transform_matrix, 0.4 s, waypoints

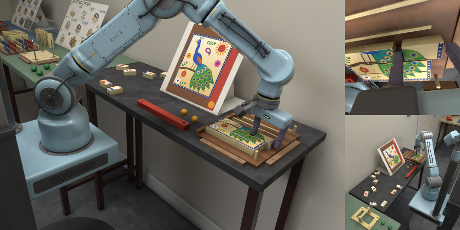R 434 -441 42, 1 10 -99, 0 -99 -10, 64. Base. Camera -249 -792 443, 63 64 -45, 73 -68 4
matrix: 1.000 -0.002 0.006 0.434 -0.003 -0.995 0.104 -0.441 0.006 -0.104 -0.995 0.042; gripper: 0.064
base: 0.000 0.000 0.000

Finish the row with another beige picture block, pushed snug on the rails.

matrix: 1.000 -0.003 0.006 0.434 -0.004 -0.982 0.188 -0.430 0.005 -0.188 -0.982 0.049
